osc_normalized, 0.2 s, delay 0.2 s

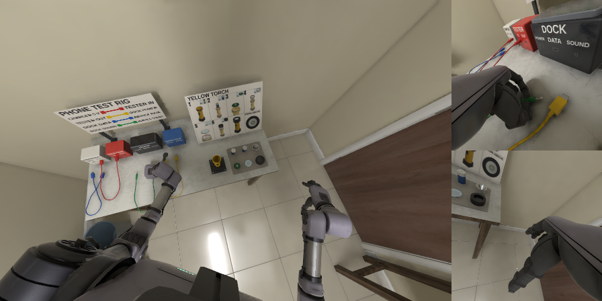R 383 -325 132, 0 0 -100, 100 0 0, 96, tips 15 -12 123, 26 105 124, 5 106 125, -16 106 122, -40 102 103. L 308 470 -3, 17 8 -98, 29 -96 -2, 0, tips 14 -38 107, 22 -55 109, 5 -44 64, -12 -42 57, -27 -39 52. Base. Head 17 69. Camera 214 17 876, 35 11 -93, 30 -96 0

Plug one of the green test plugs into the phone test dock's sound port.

[0.000, 0.000, 0.000, 0.000, 0.000, 0.000, -1.00, 0.000, 0.000, 0.000, 0.000, 0.000, 0.000, 0.000, 0.000, 0.000, 0.000, 0.000, 0.000, 0.000, 0.000, 0.000, 0.017, -0.002, 0.110, 0.000, 0.000, 0.069, 1.00, 0.000, 0.019, 0.012, 0.000, -0.025, 0.019, 0.000, 0.000, 0.000, 0.000, 0.000, 0.000, 0.000, 0.000, 0.000, 0.000, 0.000, 0.000, 0.000, 0.000]
